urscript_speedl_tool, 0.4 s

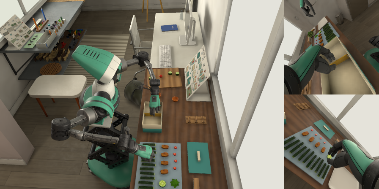R -57 1158 698, 0 100 0, 100 0 9, 11, tips 15 33 125, 24 60 125, 6 60 125, -10 40 66, -21 39 60. L -9 1263 1130, 0 100 -7, 9 7 99, 13, tips 15 -33 124, 23 -61 125, 7 -60 125, -10 -40 66, -21 -39 59. Base. Camera 2214, -5 69 72, 100 7 0

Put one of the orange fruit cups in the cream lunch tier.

speedl(in_tool([0.000, 0.000, 0.000, 0.00, 0.00, 0.00]), a=5) # right
rq_move(223) # right
set_thumb([0.000, 0.000, 0.000]) # right
set_index([0.000, 0.000, 0.000]) # right
set_middle([0.000, 0.000, 0.000]) # right
set_ring([0.000, 0.000, 0.000]) # right
set_little([0.000, 0.000, 0.000]) # right
speedl(in_tool([0.002, -0.006, -0.087, 0.00, 0.00, 0.00]), a=5) # left
rq_move(221) # left
set_thumb([0.000, 0.000, 0.000]) # left
set_index([0.000, 0.000, 0.000]) # left
set_middle([0.000, 0.000, 0.000]) # left
set_ring([0.000, 0.000, 0.000]) # left
set_little([0.000, 0.000, 0.000]) # left
set_base([0.000, 0.000, 0.000])
